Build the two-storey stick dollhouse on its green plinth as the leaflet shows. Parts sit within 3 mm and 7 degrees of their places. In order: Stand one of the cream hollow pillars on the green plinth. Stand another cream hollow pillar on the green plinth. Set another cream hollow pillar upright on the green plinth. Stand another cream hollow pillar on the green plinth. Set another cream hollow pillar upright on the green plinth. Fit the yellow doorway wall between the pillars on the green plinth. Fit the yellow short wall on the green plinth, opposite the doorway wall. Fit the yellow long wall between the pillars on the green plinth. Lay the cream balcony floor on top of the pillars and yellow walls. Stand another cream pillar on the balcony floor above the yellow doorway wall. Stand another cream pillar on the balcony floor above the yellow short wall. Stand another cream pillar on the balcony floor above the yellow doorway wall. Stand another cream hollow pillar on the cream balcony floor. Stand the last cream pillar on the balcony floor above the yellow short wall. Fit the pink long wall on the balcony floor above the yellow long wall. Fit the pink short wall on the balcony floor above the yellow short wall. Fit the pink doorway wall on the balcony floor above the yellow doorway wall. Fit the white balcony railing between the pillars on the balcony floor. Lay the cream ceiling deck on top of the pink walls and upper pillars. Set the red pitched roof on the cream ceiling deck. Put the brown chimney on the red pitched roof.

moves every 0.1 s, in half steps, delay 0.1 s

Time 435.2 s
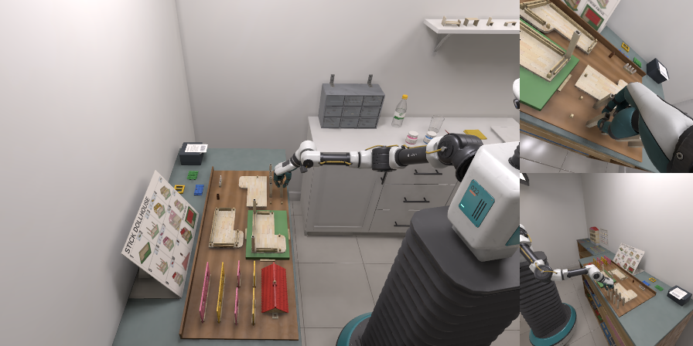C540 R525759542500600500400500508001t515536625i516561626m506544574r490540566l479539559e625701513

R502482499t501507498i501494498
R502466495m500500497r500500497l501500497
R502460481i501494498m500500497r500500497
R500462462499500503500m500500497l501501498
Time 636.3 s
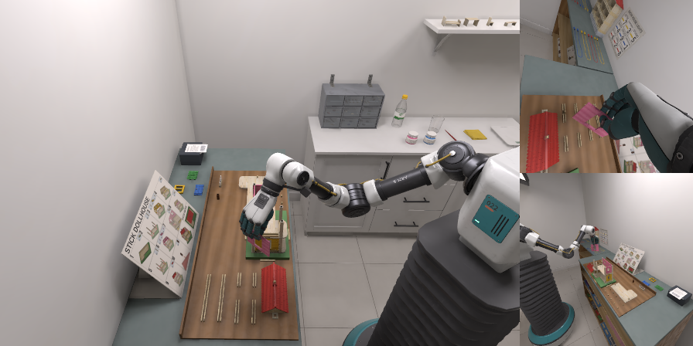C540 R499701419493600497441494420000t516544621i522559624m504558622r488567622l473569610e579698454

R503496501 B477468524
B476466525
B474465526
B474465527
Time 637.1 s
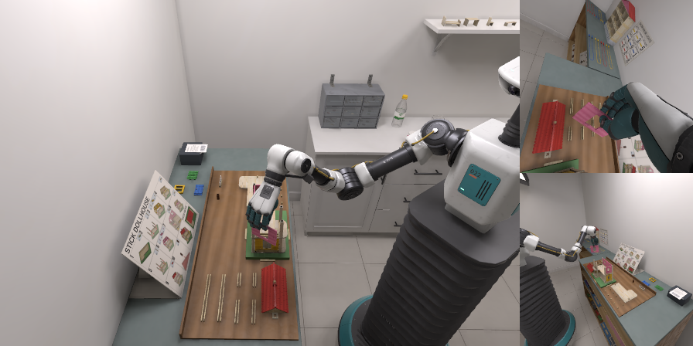C540 R503700428494600496453494412000t516544621i522559624m504558622r488567622l473569610e578698473

B470460530
B471460530
B471459531
B471459531
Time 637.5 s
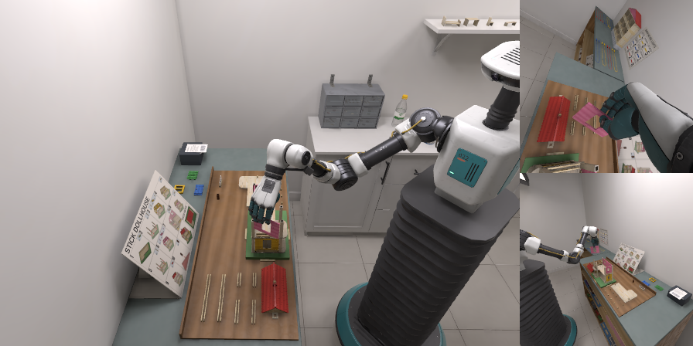C540 R505700435494600496461494408000t516544621i522559624m504558622r488567622l473569610e576698486

B471460530
B472460530
B472461530
B472462529
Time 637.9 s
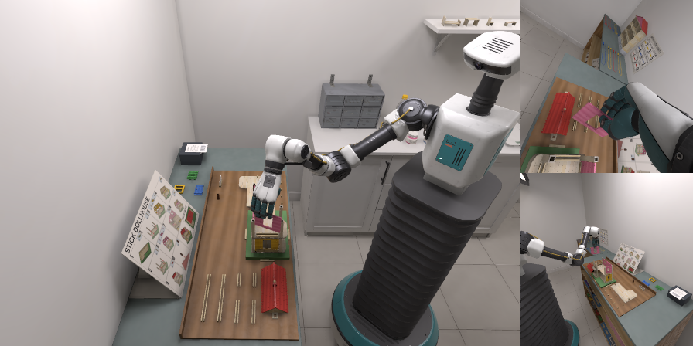C540 R507701441494600495471494405000t516544621i522559624m504558622r488567622l473569610e571698501

B473463528
B474464527
B474464527
B475466525
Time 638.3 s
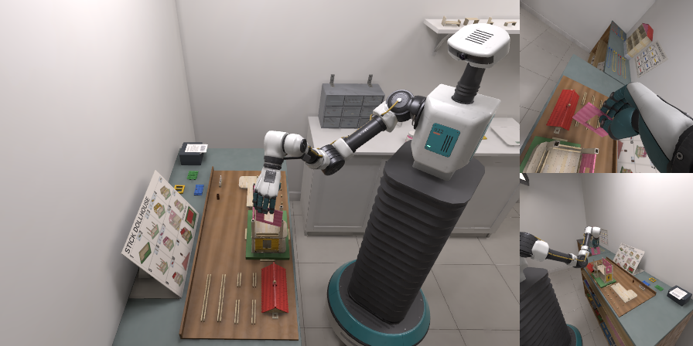C540 R508700446495600495478494403000t516544621i522559624m504558622r488567622l473569610e568698509

B477468524
B478470523
B479472522
B480473520
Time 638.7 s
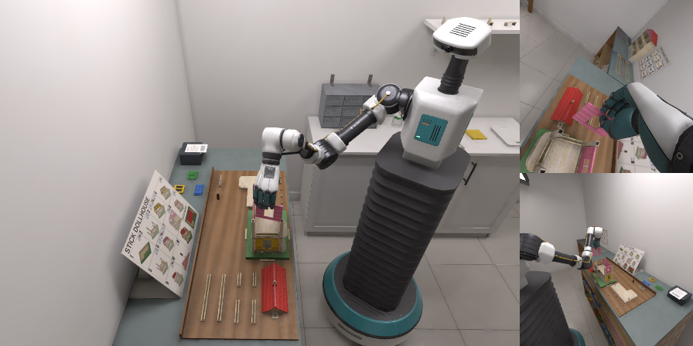C540 R508701452495600494485494401000t516544621i522559624m504558622r488567622l473569610e563698518

B482475519
B484478517
B485480515
B486482514
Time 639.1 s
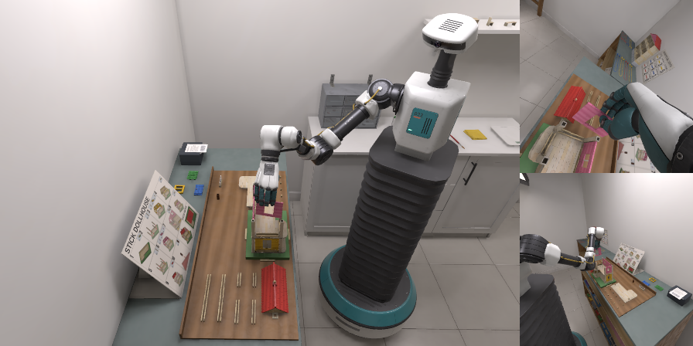C540 R508701455495600494490494401000t516544621i522559624m504558622r488567622l473569610e560698525

B488484512
B491487510
B492489508
B494492506
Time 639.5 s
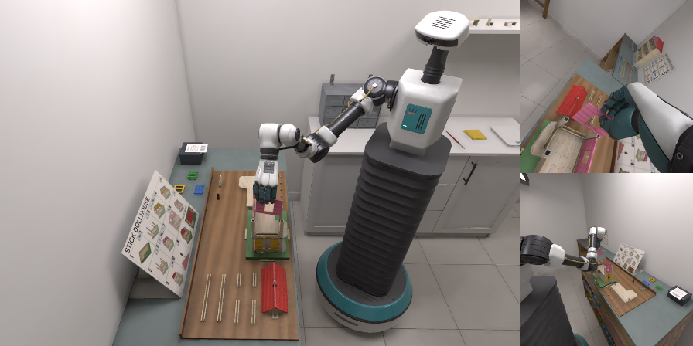C540 R508700458496600494494494400000t516544621i522559624m504558622r488567622l473569610e557698530

B496495504
B498497502
hold
hold
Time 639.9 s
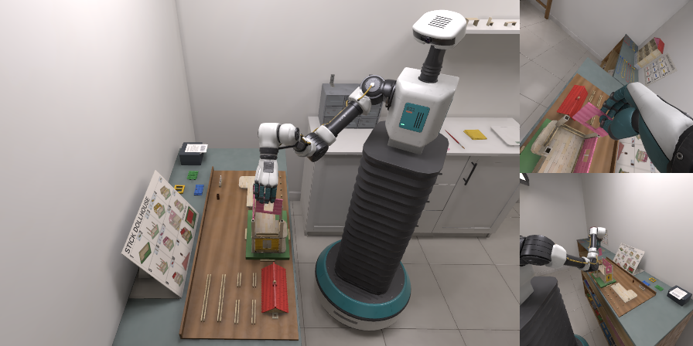C540 R508701458496600494495494400000t516544621i522559624m504558622r488567622l473569610e556698531

hold
R501482506498498501500
R496470515
R490460527496496502500
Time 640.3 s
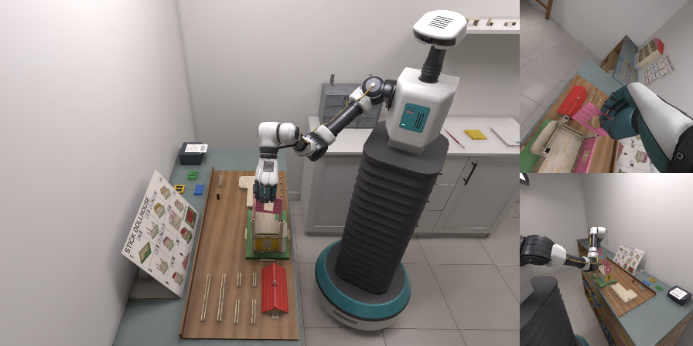C540 R507699459495600493495493400000t516544621i522559624m504558622r488567622l473569610e555697532

R489466534495492503500
R494498525494490505500
R502536508494490505500
R513546481495490503500
